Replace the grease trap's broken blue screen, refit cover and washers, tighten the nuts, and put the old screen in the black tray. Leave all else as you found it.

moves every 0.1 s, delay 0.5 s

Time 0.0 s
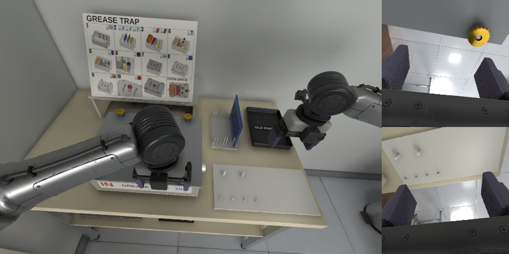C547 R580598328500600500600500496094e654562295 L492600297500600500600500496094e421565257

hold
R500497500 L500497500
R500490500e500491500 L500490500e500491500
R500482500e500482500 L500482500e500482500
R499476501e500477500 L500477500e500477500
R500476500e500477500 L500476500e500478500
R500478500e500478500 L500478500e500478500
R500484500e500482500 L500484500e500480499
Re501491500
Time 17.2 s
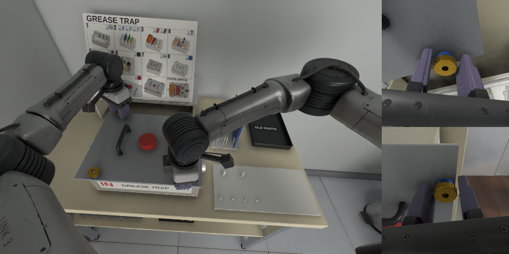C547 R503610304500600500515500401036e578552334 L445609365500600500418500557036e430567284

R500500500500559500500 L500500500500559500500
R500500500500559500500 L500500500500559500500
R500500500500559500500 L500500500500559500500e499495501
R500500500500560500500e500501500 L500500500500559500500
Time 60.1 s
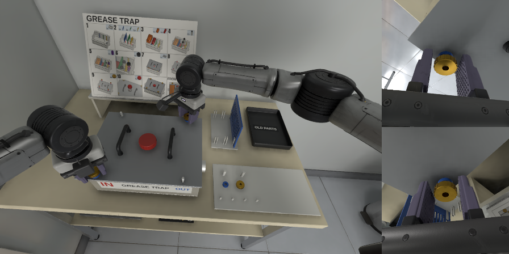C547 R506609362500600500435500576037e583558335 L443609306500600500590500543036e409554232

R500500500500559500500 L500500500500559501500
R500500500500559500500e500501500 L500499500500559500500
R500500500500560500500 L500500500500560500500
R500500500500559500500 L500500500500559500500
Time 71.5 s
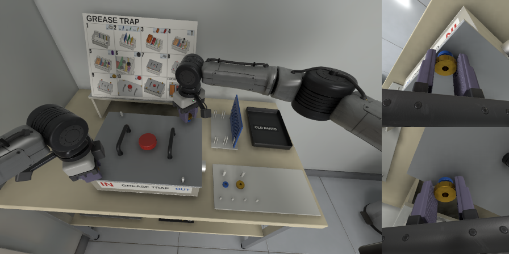C547 R505609362500600500431500428028e582557335 L443609306500600500449500586027e410554232

R500500500500542500500 L500500500500542500500
R500500500500552500500e501499500 L500500500500552500500
R500500500500553500500 L500500500500553500500
R500500500500553500500 L500500500500553500500
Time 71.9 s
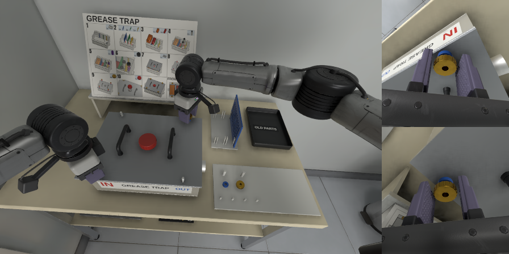C547 R505609362500600500447500415036e582556335 L443609306500600500432500574035e410554232

R501500500500554500500 L500500500500554500500e499496500
R500500500500554500500 L500500500500554500500
R500500500500554500500e500500500 L500499500500554500500
R500500500500554500500 L500500500500554500500
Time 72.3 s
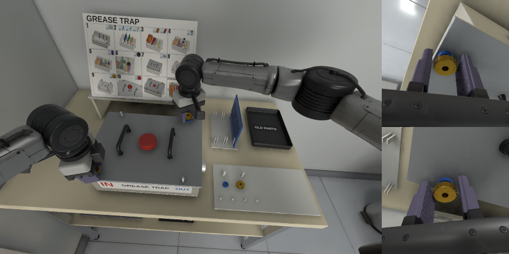C547 R505609362500600500408500461036e582556335 L443609306500600500486500599035e410554232

R500500500500553500500 L500500500500553500500
R500500500500554500500 L500500500500553500500
R500500500500554500500e500500500 L500500500500554500500
R500500500500554500500 L500500500500554500500
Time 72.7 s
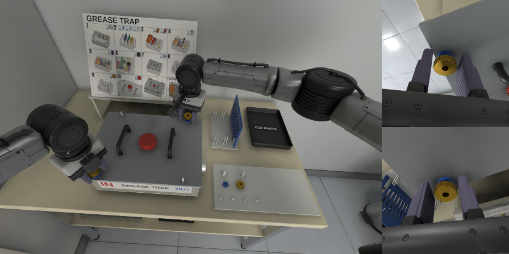C547 R505609362500600500408500538036e582557335 L443609306500600500561500579035e409553232

R500500500500553500500 L500501500500554500500
R500501500499553500500 L500501500500554501500
R500500500499554500500e499500500 L500500500500553501500
R500500500500554500500 L500499500500553500500
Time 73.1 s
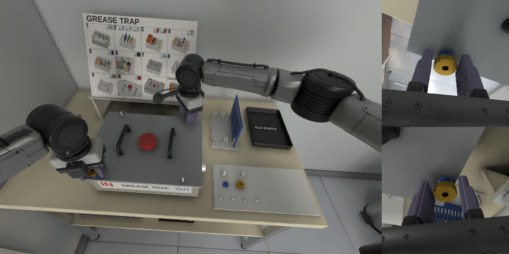C547 R505609362500600500463500593036e582558335 L443609306500600500599500512035e409553232

R500499500501550500464 L500499500500550500464
R500500500500531500500 L500500500500532500500
R500500500500511500500
R500500500500502500500 L500500500
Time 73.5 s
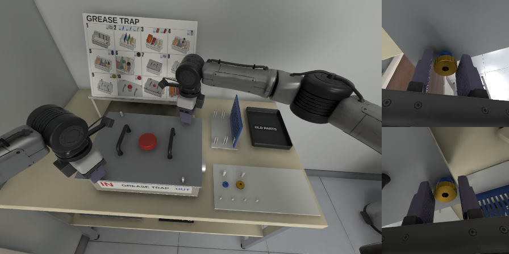C547 R506609362500600500540500592036e582559335 L443609306500600500578500437035e409553232

L500500500500500500500
hold
R500500500500496500500 L500500500500496500500
R500500500500478500500 L500500500500478500500
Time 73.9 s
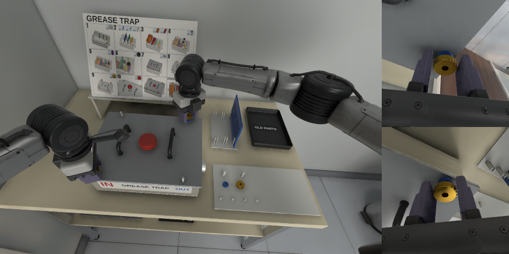C547 R505609362500600500583500555029e582559335 L443609306500600500531500405035e409554232

R500500500500458500500e499495501 L500500500500458500500
R500499500500448500500 L500500500500448500500e499497499
R500499500500446500500 L500499500500447500500
R500499500500447500500 L500499500500447500500
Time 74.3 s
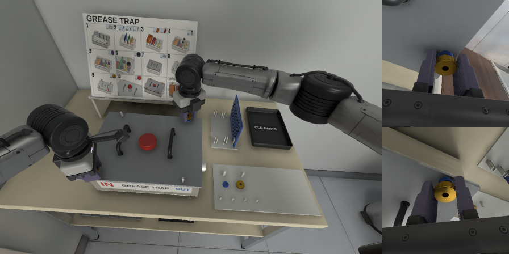C547 R505609362500600500583500555028e582560335 L443609306500600500531500405027e409554232

R500499500500447500500 L500499500500446500500
R500499500500446500500 L500499500500446500500
R500499500500446500500e502496500 L500499500500446500500
R500499500500446500500 L500499500500446500500
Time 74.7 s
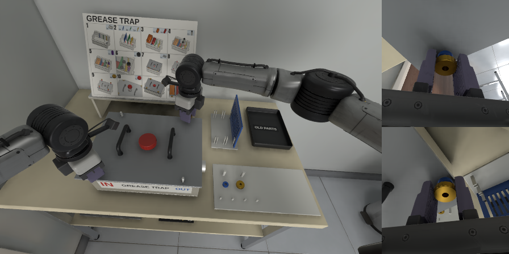C547 R505609362500600500537500593028e582558335 L443609306500600500580500440027e409553232

R500499500500446500500 L500499500500446500500
R500499500500446500500 L500499500500447500500
R500498500500447500500e502496500 L500499500500447500500
R500498500500446500500 L500498500500446500500
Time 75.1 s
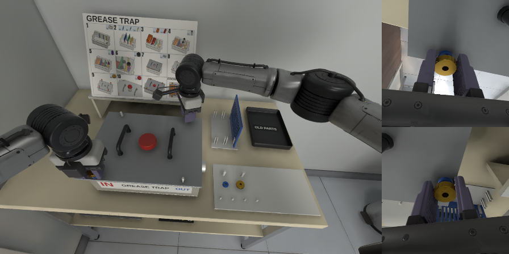C547 R505609362500600500460500591028e582558335 L443609306500600500599500515027e409553232

R500498500500446500500 L500498500500446500500
R500498500500446500500 L500498500500446500500
R500498500500447500500e500495501 L500498500500447500500
R500500500500447500500 L500500500500446500500e499497500
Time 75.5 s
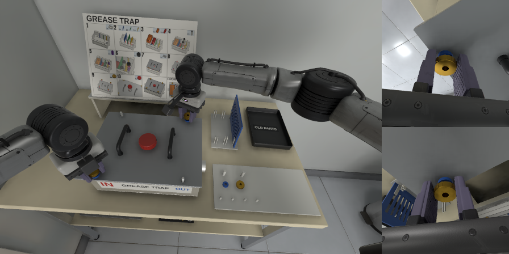C547 R505609362500600500406500535028e582557335 L443609306500600500559500581027e409554232

R500500500500450500500 L500500500500450500500
R500500500500468500500 L500499500500469500500
R500500500 L500501499500489500500
L500500500500498500500
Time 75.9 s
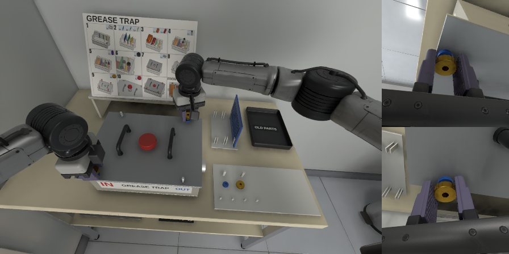C547 R505608362500600500409500458028e582557335 L443608306500600500483500599027e410554232

hold
R500498500 L500498500
R500491500500501500500 L500492500
R504483498500504500500 L498486501500503500500
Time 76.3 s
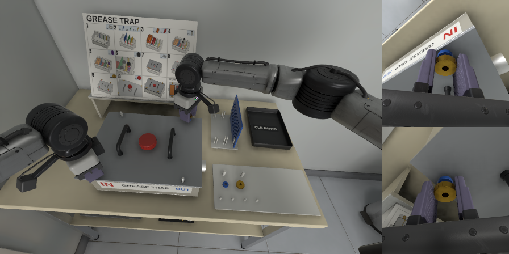C547 R505608362500600500447500415028e582555335 L443608306500600500432500574027e409553232

R517483490500512500500 L491484504500512500500
R533488482500519500500 L481485507500521500500
R547495474499527500500 L471491511500532500500
R554499469499533500500e561500514 L464497514500541500500
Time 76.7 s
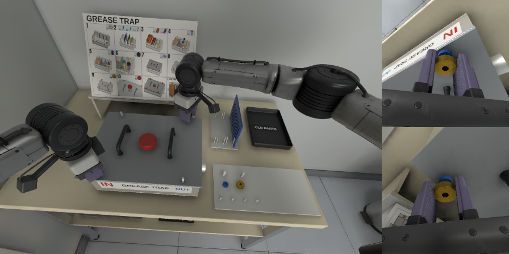C547 R505607362500600500447500415028e582555335 L443608306500600500432500573027e409553232

R557501467499538500500e560499510 L462500515500546500500
R558500467499542500500e558501505 L463500515500548500500
R558500467499544500500e556502501 L464500514500548501500e500502508
R557501467499545500500e555501498 L465501513501547501500
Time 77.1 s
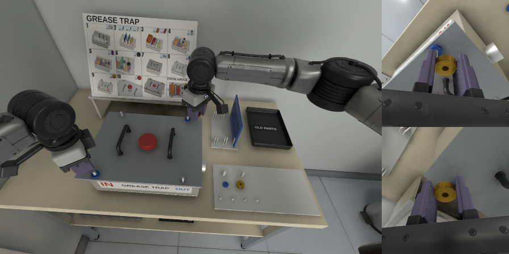C547 R515601357500600501431501428028e592552339 L437601308500600500450500587027e409552232

R557502467499546499500e554503495 L467505512500548500500
R557499467499547499500 L469508512500548500500
R557500467499547500500 L475520510500548501500
R555504468499546500500 L483532507500548501500
